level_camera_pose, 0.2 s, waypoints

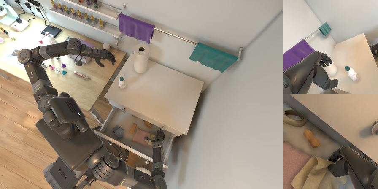R 199 1351 208, -3 100 2, 43 0 90, 2, tips 11 41 123, 21 57 126, 4 59 126, -12 53 122, -28 54 109. L -180 818 575, 31 95 0, -95 31 -11, 56, tips 15 -11 124, 21 -82 125, 4 -82 125, -13 -83 122, -28 -85 109. Base. Camera 1397, 4 91 41, 100 -5 0
R550838302497600502543500590002t500500500i500500500m500500500r500500500l500500500 L455704394531595500405531489056t500500500i500500500m500500500r500500500l500500500 B500500500

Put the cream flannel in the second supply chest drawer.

R551838303501600510543491590014t504491501i500503499m500502499r500508500l499509500 L455704394531595500406531489055
